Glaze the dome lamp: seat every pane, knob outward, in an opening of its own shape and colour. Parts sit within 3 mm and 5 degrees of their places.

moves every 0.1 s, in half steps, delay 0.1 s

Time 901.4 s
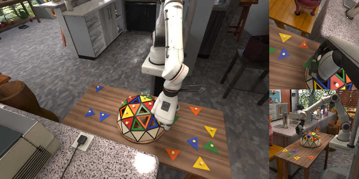C544 R537652347528590533448543426001t524549655i526580656m509563592r486560582l470558574e538527443

R433494482519530515500
R433496485519528515500
R433498485518528517500
R433502485518528517500
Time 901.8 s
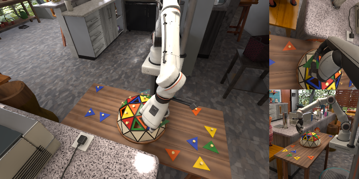C544 R522651343527588539428545447001t524549655i526580656m509563592r486560582l470558574e536533434

R432506484518530517500
R432512487518530517500
R431516488518528517500
R426526492518526517500
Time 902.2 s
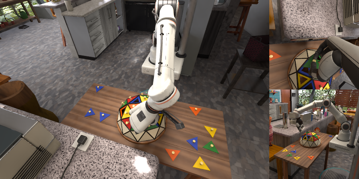C544 R507653340526586544413541472001t524549655i526580656m509563592r486560582l470558574e532543423

R423536500517524514500
R442544512512516510500
R463542524506508506500
R485526519
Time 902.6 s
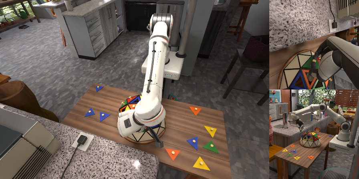C544 R492660340526584548407535490001t524549655i526580656m509563592r486560582l470558574e526557413

hold
hold
hold
R502506511504496501500
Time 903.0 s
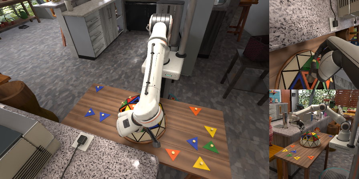C544 R491663342526584548407534490001t524549655i526580656m509563592r486560582l470558574e525557413

R505512518506494502500
R505514518504496501500
R503510517504498501500
R503508514503498499500
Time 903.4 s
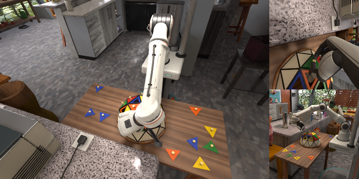C544 R492665345524582552407534489001t524549655i526580656m509563592r486560582l470558574e526557413

R502506511
R500504507
R500504507
R500502507
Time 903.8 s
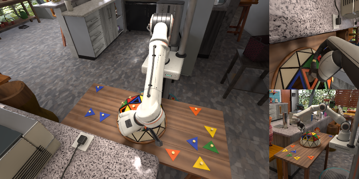C544 R492667347524582553407534488001t524549655i526580656m509563592r486560582l470558574e526557413

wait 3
Rt500502499i500498499
Rt500501500i500499500
Rt500499500i500501500
Rt500498500i500502500
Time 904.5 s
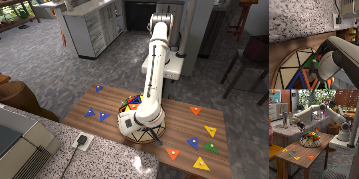C544 R492667347524582553407534488003t524548655i526582657m509563592r486560582l470558574e526556413

Rt500497500i500502500
Rt500497500i500503500
Rt500496500i499506500m500499505r500499503l500499502
Rt500498500m500499508r500500505
Rm499499510r500499506l500498507
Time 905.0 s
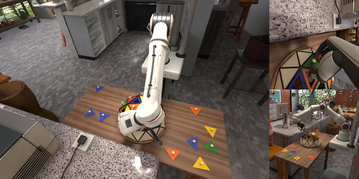C544 R492667347524582553407534488009t524544655i525587657m509562595r486559584l469557576e526556413

Rm499500507r500500505
Rl501499505
Rm500500503r500500503
R498494496t500498500i499502500l501500503
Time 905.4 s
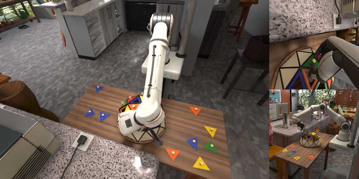C544 R492667347524582553407534488010t524544655i525589657m509562603r486559590l469555582e526556413

R496486488r500499502
R486470481r500499502
R474454478499500502500
R459440490493502503500r500499501
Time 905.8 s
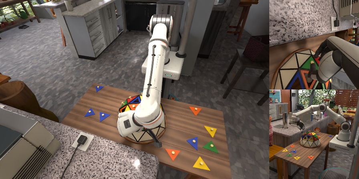C544 R490663344523582553407534488013t524542655i524591657m509561605r486558593l470555585e526558412

R441432514489502505500i500500499
R427436538486502507500
R421452556482502510500
R420470564481504511500
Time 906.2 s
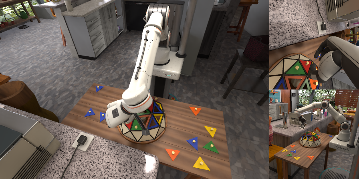C544 R477650347520587545405529487013t524542655i524591656m509561605r486557594l470555585e522549419

R422486571481504511500
R423504574481504511500
R425518575481504511500
R428532573481504511500
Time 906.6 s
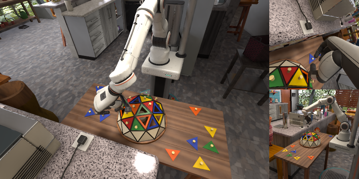C544 R459649362514594531403519486013t524542655i524591656m509561605r486557594l470555585e519536435

R433546569481504511500
R440558566481504511500
R445568562480504513500
R452576555480504513500
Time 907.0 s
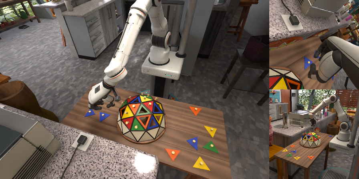C544 R444660376508598516401510487013t524542655i524591656m509561605r486557594l470555585e516530444

R462578544481504511500
R471580536483504508500
R477580531486504507500
R484576521488502507500
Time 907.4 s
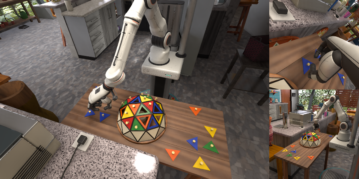C544 R436677385503600503401503489013t524542655i524591656m509561605r486557594l470555585e509533445

R492568512
R497550505498502503500
R500522500
hold
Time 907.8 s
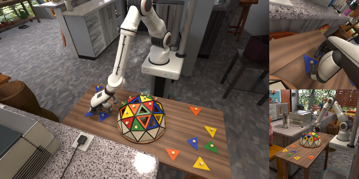C544 R434690387501600499401501490013t524542655i524591656m509561605r486557594l470555585e503539440

R501498503
hold
hold
R500508500
R500518500t500503500i500498500
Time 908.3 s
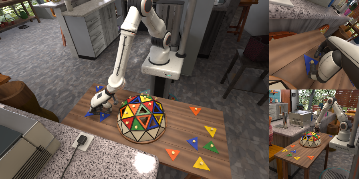C544 R434690387500600499400500490013t524542655i524591656m509561605r486557594l470555585e503540439

R501520503t500505500i500495500
R501514503
Rt500503500i500495500
Rt500502500i500495500
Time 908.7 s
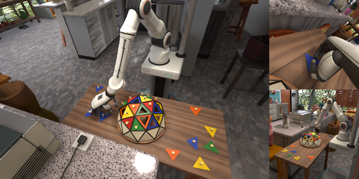C544 R434694387500600499400500490007t524546655i525588657m509561605r486557594l470555585e501542437

Rt500502500i500495500
R500498500t500503500i500495500
Rt500504500i500495500
Rt501500500i501494500
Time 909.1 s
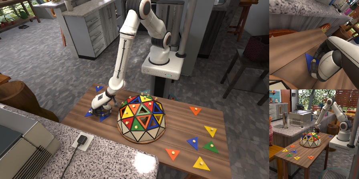C544 R434695387500600499400500490002t524549655i525583657m509561605r486557594l470555585e501542437

Rt501501499i501498499m500501500l500500499
Rt501503498i501497497m500500496r500500496l500500496
R502498501m500500495l501500496
R502488501t500505498i500496498r500500496l501501496
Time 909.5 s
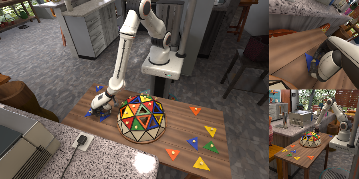C544 R434695387500600499400500490001t525549655i526581657m509562604r486557593l470556583e501542437

R502474501m500500495r500500496l501501496
R505454503r500501496
R511436502499500502500m500500496r500501496l500501497
R520416499501502506500m500500496r500501496l500501497
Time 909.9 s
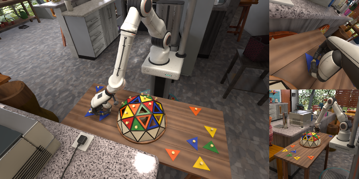C544 R434690387500600499400500490000t524550654i526581657m509562597r486557587l470557578e503539440

R529406495503504507500
R542404494503506509500m500501497r500501498l500501498
R551406495503508514500m500502498r499502498
R559408493502510516500
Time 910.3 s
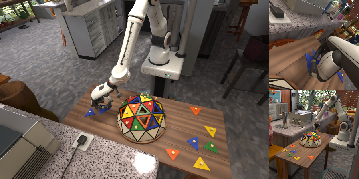C544 R440670386494600499400494493000t524550654i526581657m509562593r486558583l469558575e515529448

R564414494503510514500
R570420491503510514500
R576426490503510514500
R583432490502510516500
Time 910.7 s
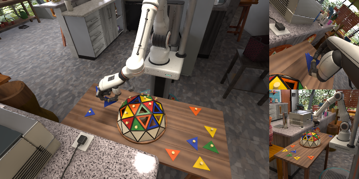C544 R453651384481598501402481500001t524550654i526581657m509564592r485559582l469558574e528522456

R589438489502510516500
R594446488503510514500
R597456487503510514500
R601466488502510516500
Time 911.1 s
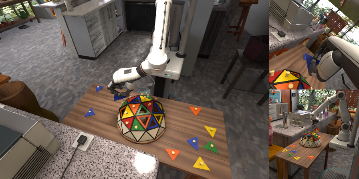C544 R471637381469595503405469507001t524550654i526581657m509564592r485559582l469558574e537520460

R604476487502510516500
R608488485500510514500
R608500485500510514500
R604516487500510514500
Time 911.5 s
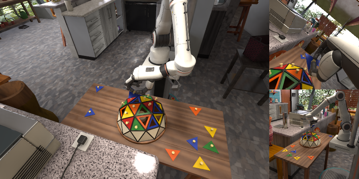C544 R493631378457590506411457514001t524550654i526581657m509564592r485559582l469558574e544522454

R604528487499510516500
R600542486499510516500
R594556488497508515500
R579568489498506511500
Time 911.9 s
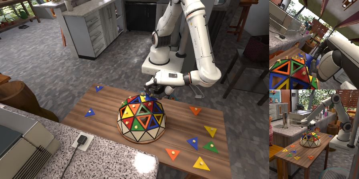C544 R515636375446584509419445521001t524550654i526581657m509564592r485559582l469558574e556530440

R562576493499506509500
R534574496
R510564499
R499536502498500499500
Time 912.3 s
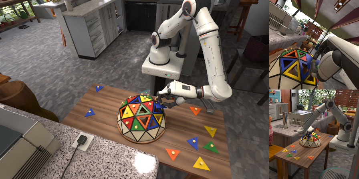C544 R529651372439579511425439525001t524550654i526581657m509564592r485559582l469558574e567544427

hold
hold
R501498503
R499500502
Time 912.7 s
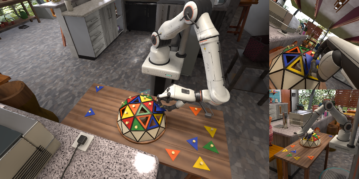C544 R529655372439579511425439525001t524550654i526581657m509564592r485559582l469558574e568547424

R492506502501498498500
R484514502503498499500
R483514503
R486512503502500501500
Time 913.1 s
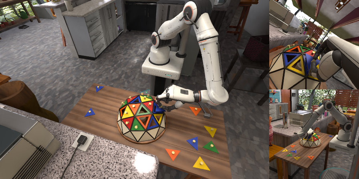C544 R527657372440579511424439524001t524550654i526581657m509564592r485559582l469558574e567547424

R489510505
R492508504
R493506503
R493504503
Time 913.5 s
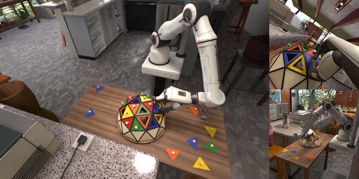C544 R525660373439579512425439524001t524550654i526581657m509564592r485559582l469558574e567549422

R496502502
hold
hold
Rt501503499i501497499
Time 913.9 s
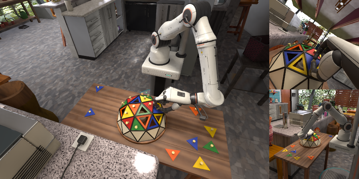C544 R524661373439579512425439524001t524550654i526581657m509564592r485559582l469558574e567549422

Rt500501500i500499500
Rt500499500i500501500
Rt500499500
Rt500498499i500502499
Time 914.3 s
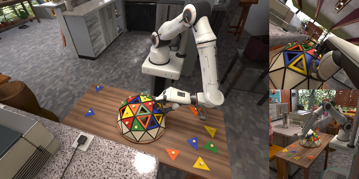C544 R524661373439579512425439524003t524549655i526582657m509564592r485559582l469558574e567549422

Rt500497500i500503500
Rt500494500i499507500m500499502r500499502l500499502
Rt500496500m500499507r500497504l500500504
Rt500499500m500500508r501496505l500500505
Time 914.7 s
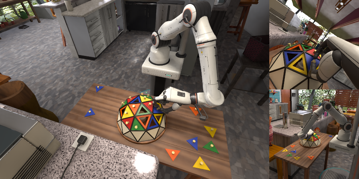C544 R524661373439579512425439524010t524544655i525587657m509563593r486558583l469558575e567549422

Rm500500508r500499507l501498507
R501496503t500499500i500501500m500500503r500501505l501497505
R506488502t500498500i499502500m500500503r500501505l501498504
R514480500m500500503
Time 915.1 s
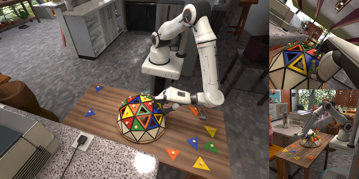C544 R524660373439579512425439524012t524543654i525590657m509562601r486557591l469556583e567549422

R530468494498502499500r500500503
R546464485496504495500i500500499m499499502
R559474472490512489500
R565492463484518485500m500500501
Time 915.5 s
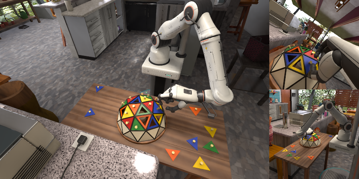C544 R533654370442581511424441527013t524542655i524591656m509562605r486557594l470555584e568547424

R565508456482522481500
R557518456483524479500
R555526457484524477500
R552532457484524477500
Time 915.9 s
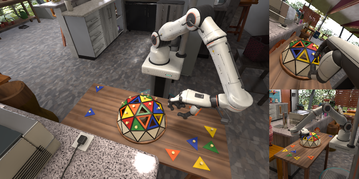C544 R548657360455589509423456547014t524542655i524591656m509562605r486557594l470555584e571553421

R549536458485524476500
R546538459485524476500
R546542459485526476500
R544546459486526474500
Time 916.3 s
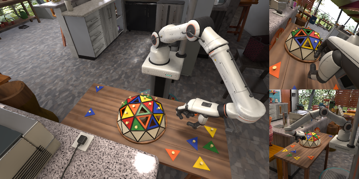C544 R560665350470595506429474565014t524542655i524591656m509562605r486557594l470555584e571563414

R541550460489526473500
R540552461490526475500
R537558465490524475500
R532564469491522477500
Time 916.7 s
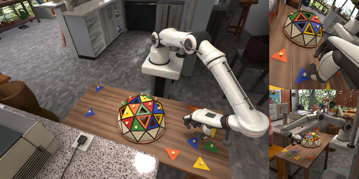C544 R570677341488599503441490580014t524542655i524591656m509562605r486557594l470555584e570577407

R521564478492516483500
R512556486496510488500
R504532493
hold
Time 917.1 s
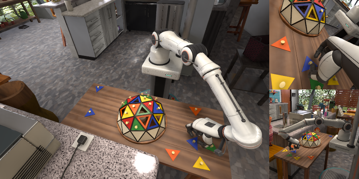C544 R575689336497600501449498586014t524542655i524591656m509562605r486557594l470555584e569591403

hold
hold
hold
hold
hold
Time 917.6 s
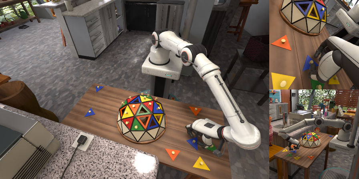C544 R575690336499600500449499586014t524542655i524591656m509562605r486557594l470555584e568591403

R496500502
hold
hold
hold
R499508502
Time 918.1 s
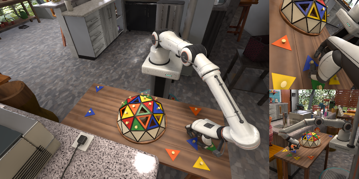C544 R575691336499600500449499586014t524542655i524591656m509562605r486557594l470555584e568591403

R499516502t500503500i500498500
R499518502t500505500i500495500
R499512502
Rt500503500i500495500
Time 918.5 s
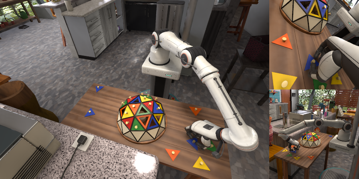C544 R575694336499600500449499586009t524545655i525589656m509562605r486557594l470555584e568594402

R499500502t500502500i500495500
R499496502498500499500i500495500
Rt500503500i500495500
Rt500503500i501495500
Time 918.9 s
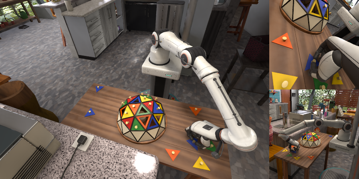C544 R575695336499600500449500586003t524548655i525583657m509562605r486557594l470555584e568594402

Rt500504500i501495500
Rt500500499i500499499
Rt500502498i500497497m500500497r500501497l501501498
Rt501503498m500499495r500500496l501501496
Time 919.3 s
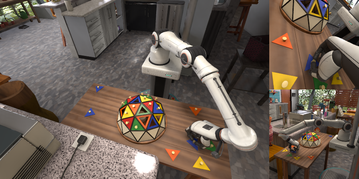C544 R575694336499600500449500586001t524549655i526581657m509562605r486557594l470555584e568594402

R499488502t501504499i501496499r500500496
R499474502m500500495r500500496l501501496
R493454503502494501500m500500495r500500496l500501497
R488444504503486502500m500500496r500500496l500501497
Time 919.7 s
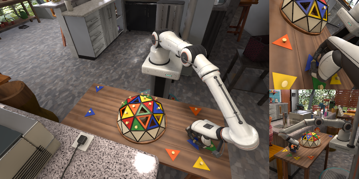C544 R575691336499600500449500586000t524550654i526580657m509562599r486557588l470557579e568592403

R484448502505476503500m500500496r500501496l500501497
R483460501508468505500
R483472501511464505500m500501497r499501497l500501497
R484478502509466504500
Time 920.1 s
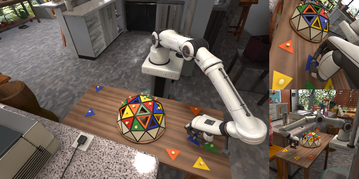C544 R572682335497600503435496576000t524550655i526580657m509562594r486558584l470558576e569584404

R484480502509466504500m500501498r499502498
R484480502509464504500
R484484502509464504500
R483482501511466502500
